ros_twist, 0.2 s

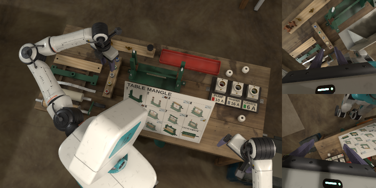R 393 -310 1150, 0 0 -100, 0 100 0, 128. L 346 366 1029, -8 -5 -100, 7 -100 5, 47. Base. Camera 94 -146 2214, 21 24 -95, 70 -71 -3

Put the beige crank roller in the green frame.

right_twist: {linear: {x: 0.000, y: 0.000, z: 0.000}, angular: {x: 0.00, y: 0.00, z: 0.00}}
right_gripper: {position: 0.128}
left_twist: {linear: {x: -0.170, y: 0.063, z: -0.053}, angular: {x: -0.12, y: 0.12, z: -0.65}}
left_gripper: {position: 0.050}
cmd_vel: {linear: {x: 0.000, y: 0.000}, angular: {z: 0.00}}
